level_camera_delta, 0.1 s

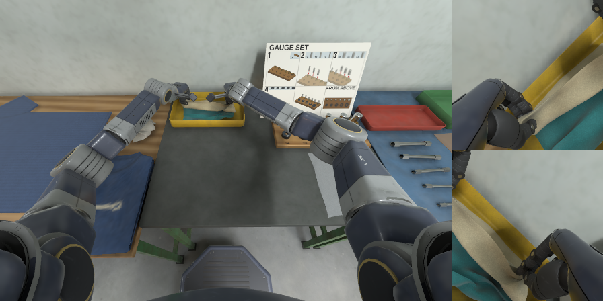R 14 515 632, 0 96 27, -19 -26 95, 0, tips 11 47 120, 22 48 125, 4 59 125, -13 47 122, -28 61 109. L -182 521 638, 0 97 25, -19 25 -95, 0, tips 17 -44 121, 21 -58 126, 5 -55 124, -13 -52 122, -27 -54 109. Base. Head 0 54. Camera 582, 0 82 58, 100 0 0

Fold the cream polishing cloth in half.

R500508488494500500500t507515493i497484493m500494497r500500500l500500500 L499509492495500500500t501486494i499514495m500504498l500500500
